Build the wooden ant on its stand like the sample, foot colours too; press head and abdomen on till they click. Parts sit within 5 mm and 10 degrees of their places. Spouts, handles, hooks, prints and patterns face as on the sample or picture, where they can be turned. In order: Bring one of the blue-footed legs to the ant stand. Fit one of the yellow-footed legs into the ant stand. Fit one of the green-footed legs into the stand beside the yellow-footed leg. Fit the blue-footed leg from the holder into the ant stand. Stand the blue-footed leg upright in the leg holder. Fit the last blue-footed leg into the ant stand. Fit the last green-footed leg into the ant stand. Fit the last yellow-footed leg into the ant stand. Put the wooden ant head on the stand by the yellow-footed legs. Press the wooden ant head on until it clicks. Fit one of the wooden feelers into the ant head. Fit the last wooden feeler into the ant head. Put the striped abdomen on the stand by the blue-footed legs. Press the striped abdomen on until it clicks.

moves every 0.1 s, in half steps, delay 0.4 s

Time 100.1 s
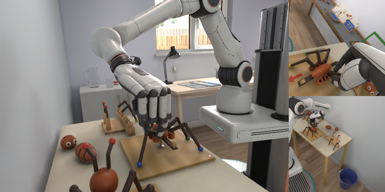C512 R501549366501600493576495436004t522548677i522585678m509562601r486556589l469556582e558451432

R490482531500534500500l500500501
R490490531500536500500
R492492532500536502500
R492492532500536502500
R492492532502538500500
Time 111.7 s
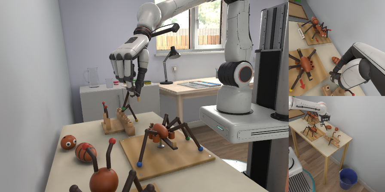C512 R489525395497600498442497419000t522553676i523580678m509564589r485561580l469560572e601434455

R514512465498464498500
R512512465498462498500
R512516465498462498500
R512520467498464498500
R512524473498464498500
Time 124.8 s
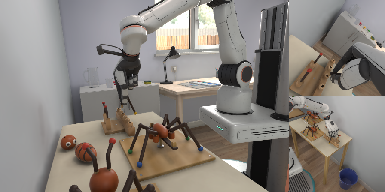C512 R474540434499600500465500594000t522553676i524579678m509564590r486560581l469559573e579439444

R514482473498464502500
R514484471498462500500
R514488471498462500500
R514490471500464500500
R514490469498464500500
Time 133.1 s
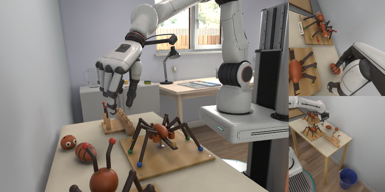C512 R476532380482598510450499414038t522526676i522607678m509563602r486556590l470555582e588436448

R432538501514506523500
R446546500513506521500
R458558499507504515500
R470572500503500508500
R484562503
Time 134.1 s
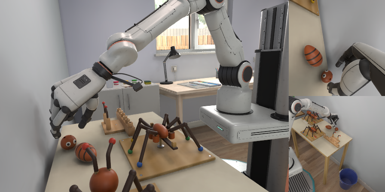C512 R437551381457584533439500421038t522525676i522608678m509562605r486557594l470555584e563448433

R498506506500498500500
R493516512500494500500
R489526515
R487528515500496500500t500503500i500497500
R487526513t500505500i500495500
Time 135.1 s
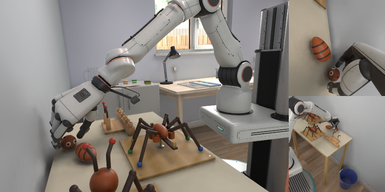C512 R434560384455583532442500418034t522528676i522605678m509562605r486557594l470555584e558451433

Rt500501500i500497500
Rt500505499i500494499m500500497r500500497l501500498
Rt501509498i501491498m500499495r500500496l501501496
Rr500500496
R502496502t501514497i502486497m500500495r500500496l501501496
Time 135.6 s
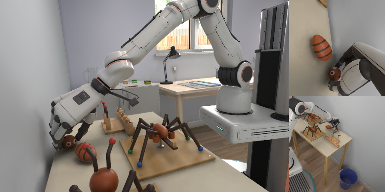C512 R433561384454583532443500418027t521533677i522600678m509562605r486557594l470555584e557452433

R504488502t502524494i503476493m500500495r500500496l500501497
R506478502t502534490i504467489m500500496r500501496l500501497
R510470505498502500500t503534490m500500496r500501496l500501497
R512468505498506498500m500500496r499501496l500501497
R510470503494516494500m500500496r499501496l500501497
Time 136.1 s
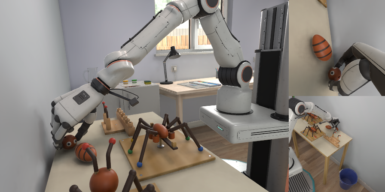C512 R433561385454583532443500418025t522534676i522598678m509562598r486557588l470557579e557452433

R508474503493524489500m500501497l500501497
R508476503491530489500m500502498r500502498
R508474503489532487500
R510474505491534487500m500501499r500502498
R510474505491534487500
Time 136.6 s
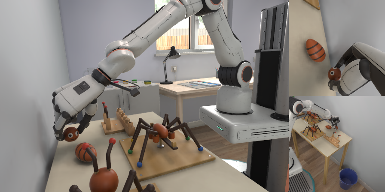C512 R435554385460586532436499423024t522534676i521597677m509561592r486559582l469559574e561449434

R512476503491532489500
R514478505491534489500
R514480505491534489500
R514480505491534489500
R516480507491534489500
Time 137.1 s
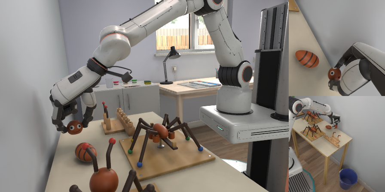C512 R439548386480593532416501446025t522534676i521597677m509564590r486561580l469559573e562449433

R516480507493534489500
R516482505493532489500
R518484505493534489500
R518486507493534489500t502534490
R520486507493534489500
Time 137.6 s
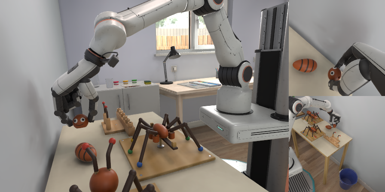C512 R444544387499597526403506476025t522534676i521597677m509564590r486561580l469559573e562449432

R520486507493534489500
R520486507493534489500
R520488507495534490500
R522488507495534492500
R522488507495534492500
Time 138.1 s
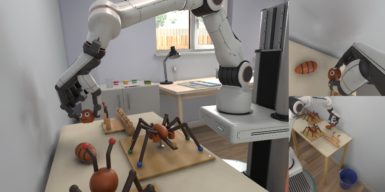C512 R449540387515598515401514507025t521534676i521597677m509564590r486561580l469559573e561450431

R522488507495534490500
R522490507495536490500
R524492508495536490500
R524490508497534490500
R524492508497534490500
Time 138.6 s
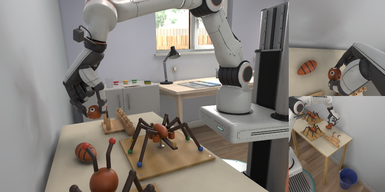C512 R455537388526597501410523538025t521534676i521597677m509564590r486561580l469559573e560451430

R524494508497534490500
R523494510497534490500
R525494510497534490500
R526494508499534490500
R526494508499536488500
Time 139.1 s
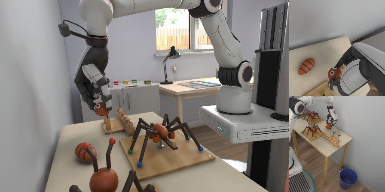C512 R462535389531594486430533564025t521534676i521597677m509564590r486561580l469559573e558452430

R528494508499536488500
R528494508499534488500
R528496508501534488500
R526498508501534488500
R528498508501534488500
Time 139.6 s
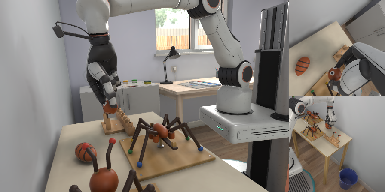C512 R468534390532590472459540582025t521534676i521597677m509564590r486561580l469559573e557452431

R528498508501534488500
R528498506501534488500
R528498506501534486500t501534490
R530498506503534486500
R528500506503534486500
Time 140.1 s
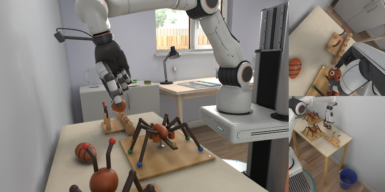C512 R475534390529587461492543590025t521534676i521597677m509564590r486561580l469559573e557452432

R528500506503534486500
R530502506505532484500
R530502506505532484500
R528502506505532484500
R528502506505532484500
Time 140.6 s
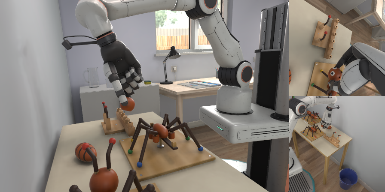C512 R482534391524585453527541587025t520534676i521597677m509564590r486561580l469559573e556452433

R528504504505532482500
R528504504505532482500
R528506504505532482500
R528508504505530482500
R526510504507530482500
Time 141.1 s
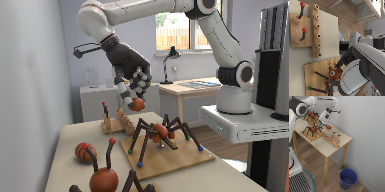C512 R490535392521584450558531575025t520534676i521597677m509564590r486561580l469559573e556452435

R524510504507530480500
R522512503507530480500
R520514505507526480500
R520518503505520484500
R514520501503512490500
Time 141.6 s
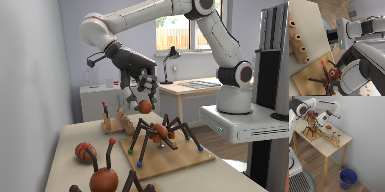C512 R497537392519584449582515555025t520534676i521597677m509564590r486561580l469559573e555452437

R510522503500506496500
R504520502t504534490
R502510502
hold
hold
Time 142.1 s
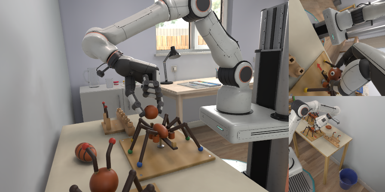C512 R501543392520584450592501539025t520534676i521597677m509564590r486561580l469559573e552453438

hold
R502500502500502502500
R504502502498506504500
R504502502
R502502504
R502504502
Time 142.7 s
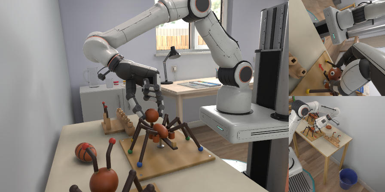C512 R501545392520584449592501539025t520534676i521597677m509564590r486561580l469559573e552454438

R502504502
R502504502
R502504502
hold
hold
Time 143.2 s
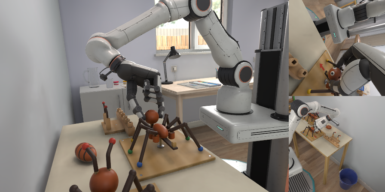C512 R501546392517583448593503536025t520534676i521597677m509564590r486561580l469559573e553453439

R502502500
R502506500
R502508502
R502510502502500502500
R502512502
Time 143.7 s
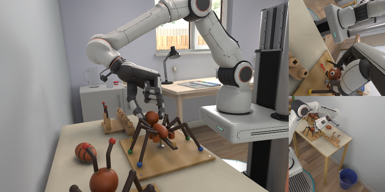C512 R501547392517583448593503536025t520534676i521597677m509564590r486561580l469559573e553453439

R502510500
R502510500
hold
Rt507534490i505469490
hold
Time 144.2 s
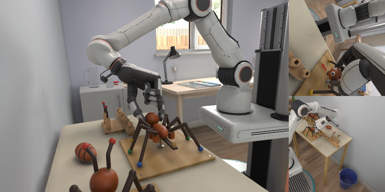C512 R501549392517584448593504536025t518534676i521597677m509564590r486561580l469559573e553453439

Rt506526494i504476494
R502504502t501509499i501492499
R502500502t499500500i500501500
R502496502t500499500i500501500
R502492502t500499500i500502500
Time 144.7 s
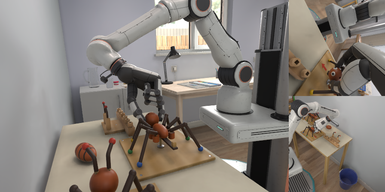C512 R501549392517584448593504536025t518534676i521597677m509564590r486561580l469559573e553453439

R502486502t500499500i500502500
R502480500t500498500i500502500
Rm500500502r500499501l500499501
R500494502t502499500m500499508r500500505l501497504
Rt503500500i501501500m500498510r500498505l501497508
Rt503500500m499499510r500498510l500500505
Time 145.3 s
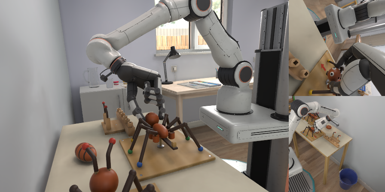C512 R501547393517584448593504536030t518531676i521600678m509564590r486561580l469559573e553453439

R502496500502500500500t502503500i500498500m499500509r500497510l501499508
R504486496508500503500t501509500i500491500
R505476490518500505500t501512500i500489500m500500503l501499504
R505472488525502510500t500502500i500498500
R505478490529502510500t501513497i502488497m500500497r500501497l500501498
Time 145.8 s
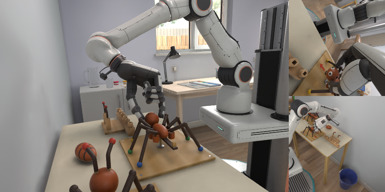C512 R501546393517584449593504536031t520530676i521602678m509562601r486558589l469557580e553453439

R505486492529502510500t502525493i503476493m500499495r500500496l501500496
R502494494531504510500t500498501i499501501m500500501r500500501l500500501
R504496494531504510500t499491503i498508503r500500502l500500502
R504500494531502510500t499495502i499504502m500501501r500501500l500500501
R504498494529502510500t500505499i500495499m500500496r500501497l501501497
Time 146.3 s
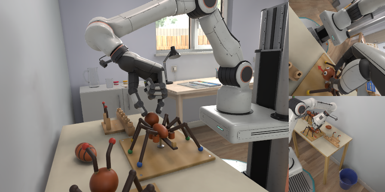C512 R501541391510594467593503535008t522545675i523588676m509562604r486557592l470556583e557451436

R504498496527502510500t500499500i500501500m500500501r500500501l501500501
R502498498516502505500
hold
R502500504500500500500
hold
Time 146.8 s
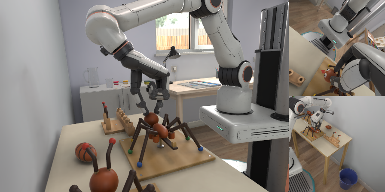C512 R501541391500600495594502533005t522548675i522585677m509562602r486558591l470556582e558452429

hold
R502500502
R502502502
R502506502
R502510502
R502514502
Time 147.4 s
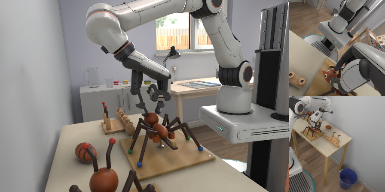C512 R502541391499600500595501532011t521543676i522590678m509562606r486557594l470555585e558453427

R504518502
R504524504t500501501
R502528504i499500501
R502526504
R502528502t501503500
